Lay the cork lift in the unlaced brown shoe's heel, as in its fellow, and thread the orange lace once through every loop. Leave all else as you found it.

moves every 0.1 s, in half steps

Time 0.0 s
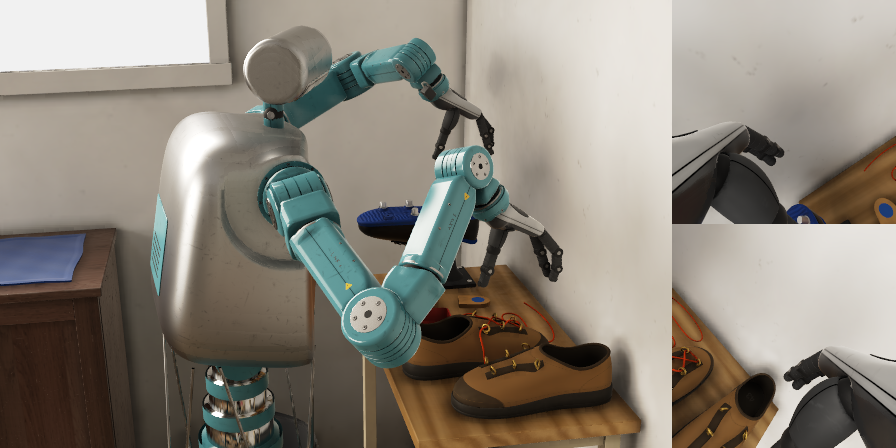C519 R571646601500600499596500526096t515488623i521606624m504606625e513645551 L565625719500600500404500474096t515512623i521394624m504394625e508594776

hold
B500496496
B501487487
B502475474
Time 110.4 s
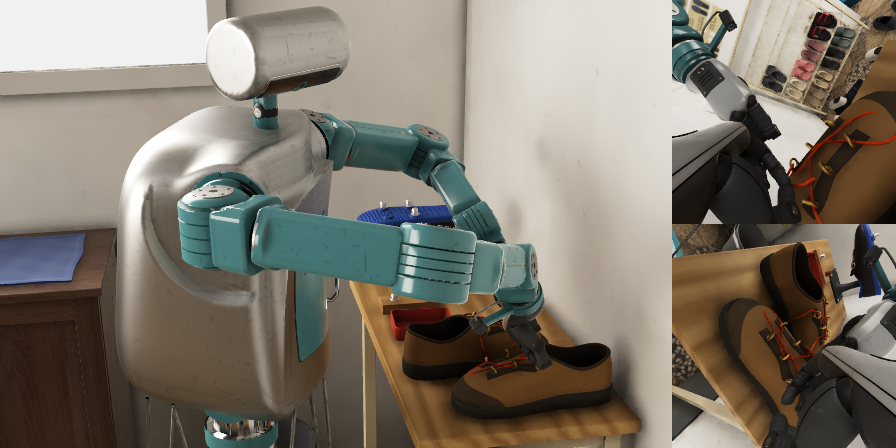C519 R579678580548586483491524597004t518533607i518561608m506543574e527603508 L580679607543590492492513599000t517461607i519449608m507456566e542620703

hold
hold
L499502499501498504500
L500506497503496511500
L503510494504496516500
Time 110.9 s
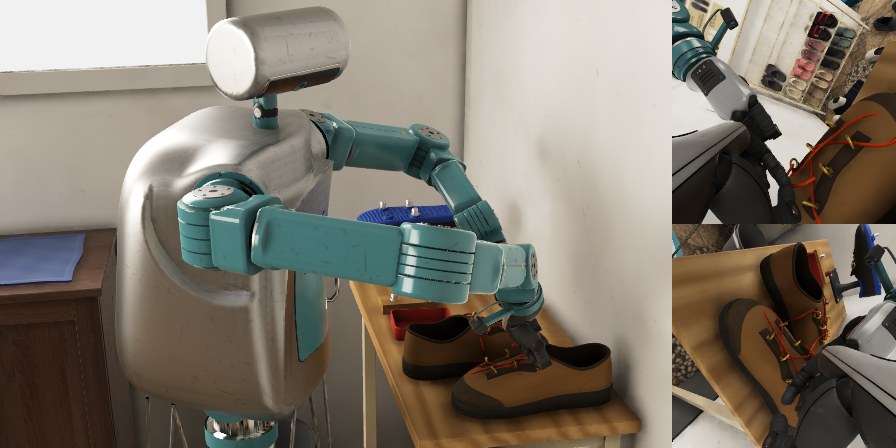C519 R579678580548586483491524597004t518533607i518561608m506543574e527603508 L580679607540591493490512599000t517461607i519449608m507456566e543620702

L503512494504494518500
L500510494504496516500
L499508499
hold
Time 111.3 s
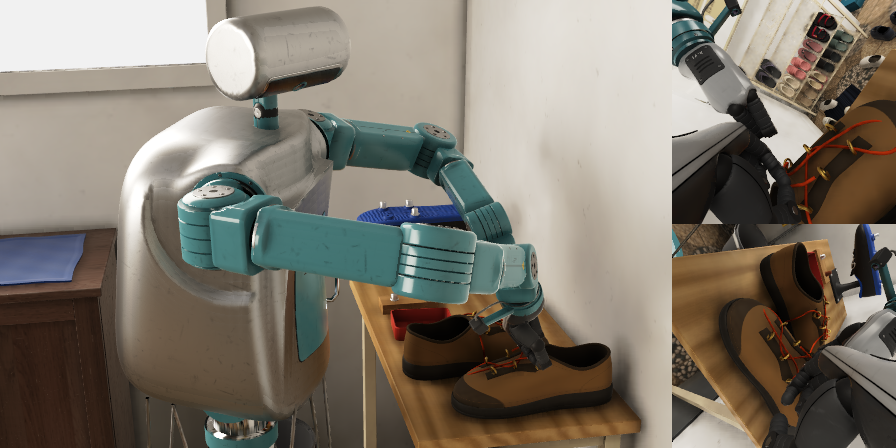C519 R579678580548586483491524597004t518533607i518561608m506543574e527603508 L580681606531595497486508599000t517461607i519449608m507456566e545619699

L499502499500498500500
hold
hold
L500500500
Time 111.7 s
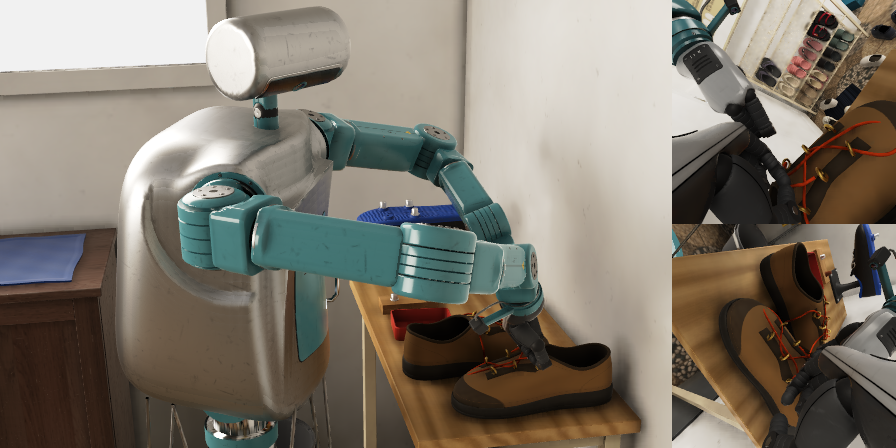C519 R579678580548586483491524597004t518533607i518561608m506543574e527603508 L580682606531595497485508599000t517461607i519449608m507456566e545619699

L499502501501502501500
L499504501501504504500
L497504500501504504500
L496504499501502504500
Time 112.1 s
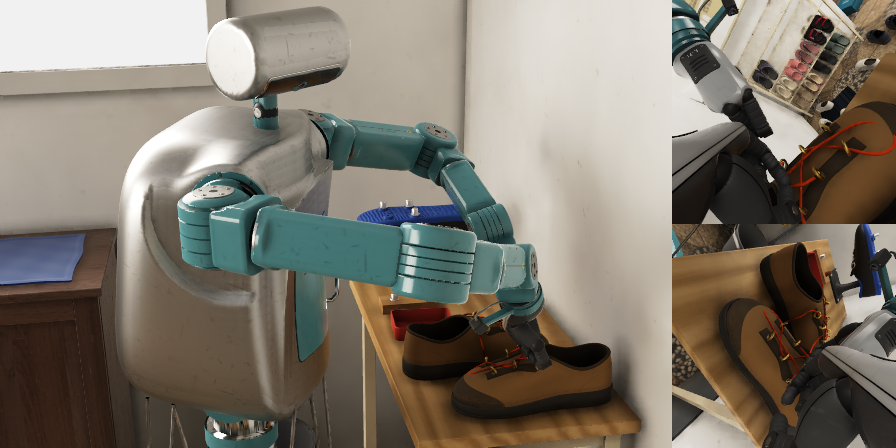C519 R579678580548586483491524597004t518533607i518561608m506543574e527603508 L579682606529596497488507599000t517461607i519449608m507456566e545619699

L493504499
L492504500
L490506501500500503500
L490508498500500508500
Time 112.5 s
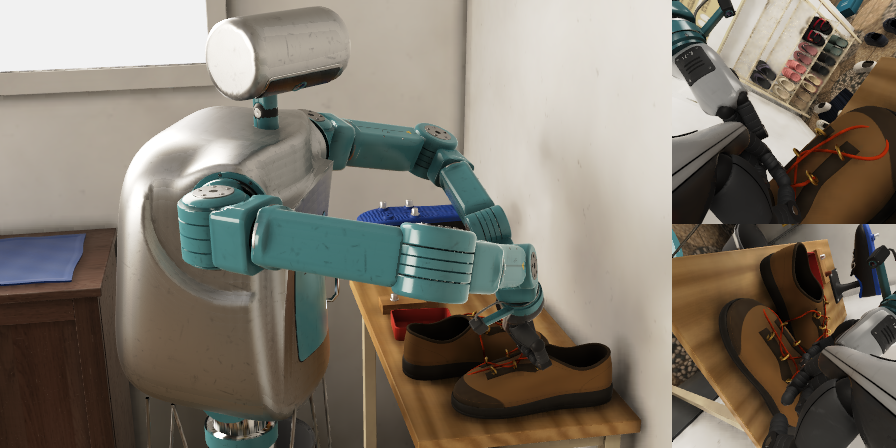C519 R579678580548586483491524597004t518533607i518561608m506543574e527603508 L577684606526596497487506599000t517461607i519449608m507456566e545619699

L490510498500500514500
L493508499500500517500
L493506501500500517500
L493504501501500516500
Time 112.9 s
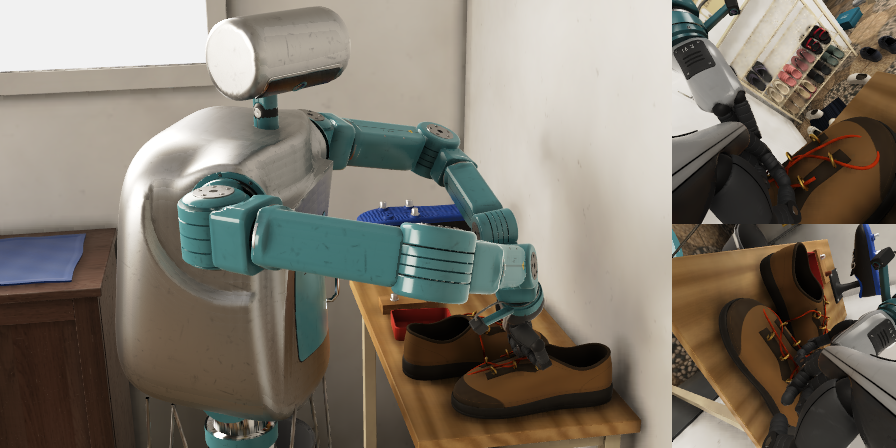C519 R579678580548586483491524597004t518533607i518561608m506543574e527603508 L575685606515599497487505599000t517461607i519449608m507456566e546618698

L493504501501500513500
L494504500500500511500
L496502499500500508500
hold
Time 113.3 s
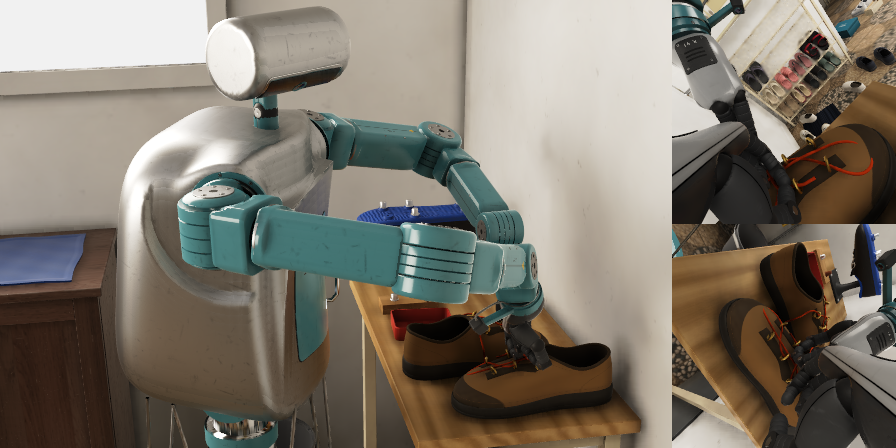C519 R579678580548586483491524597004t518533607i518561608m506543574e527603508 L574686606508600498486503599000t517461607i519449608m507456566e547618697

L500500500
hold
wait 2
R487498501499498499500e500490500
R472498505497494497500e497486494
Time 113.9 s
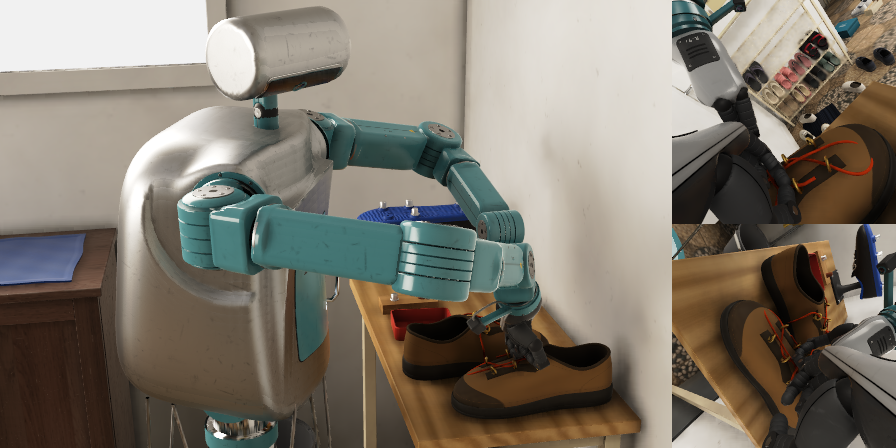C519 R577677580549586483490525596004t518533607i518561608m506543574e527603508 L574686606508600498486503599000t517461607i519449608m507456566e547618697

R450496512497488494500
R438500519496486493500
R447504532497488494500
R467510546500494494500
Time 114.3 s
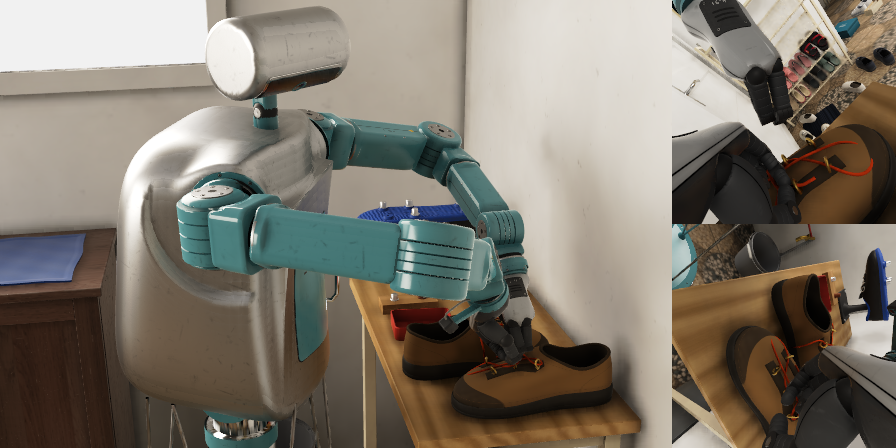C519 R567677585554583486484527595004t518533607i518561608m506543574e526602507 L574686606508600498486503599000t517461607i519449608m507456566e547618697

R488516559503498494500
R499522562503500494500
R506522564504502493500
R506522564504502493500
